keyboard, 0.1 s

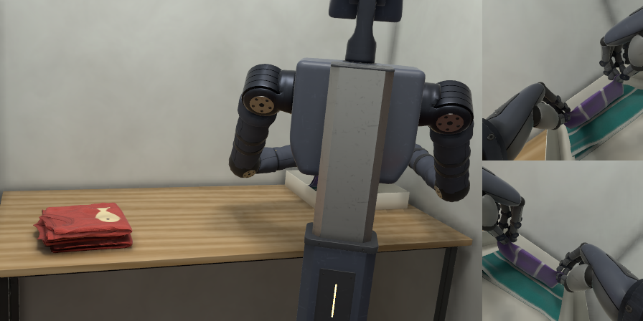R 465 503 2034, -31 86 40, -38 -49 78, 0, tips 15 41 123, 21 56 125, 4 56 125, -12 52 122, -28 54 109. L 329 503 1990, 2 86 51, 15 50 -85, 0, tips 15 -38 125, 23 -52 126, 4 -53 127, -13 -47 122, -27 -49 110. Base. Camera 610, 2 24 97, 100 -7 0

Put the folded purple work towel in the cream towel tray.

R> d1 f2 s4 L> d1 f3 s5
